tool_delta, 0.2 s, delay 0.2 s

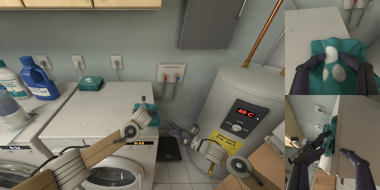R 121 482 393, -71 11 69, 25 96 10, 35, tips 0 -26 146, 0 26 147. L 6 473 502, 6 58 82, 100 0 -7, 34, tips 0 27 146, 0 -24 146. Base. Head -3 36. Camera 493, 0 58 81, 100 0 0

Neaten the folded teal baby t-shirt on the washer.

R500500500500500500500t500500500i500500500 L500494500500500500526t500512501i500485500 B500500500
